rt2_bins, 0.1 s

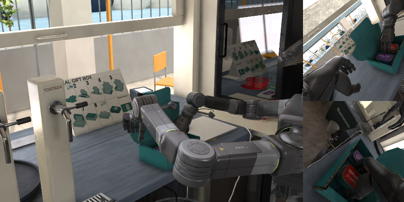R 533 -89 41, 24 -5 -97, 12 99 -2, 65, tips 15 6 124, 21 87 126, 4 86 126, -13 87 122, -27 86 109. L 550 209 203, 20 -17 -97, -73 63 -26, 41, tips 15 -18 124, 21 -75 125, 4 -75 125, -13 -75 122, -28 -78 109. Base. Camera -116 1232 729, 48 -82 -31, -86 -50 -2

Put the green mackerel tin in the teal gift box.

0 128 128 128 128 128 128 83 128 128 128 128 128 128 128 128 128 128 128 128 128 128 128 128 128 128 128 128 128 146 128 128 128 128 128 128 128 128 128 128 128 128 128 128 128 128 128 128
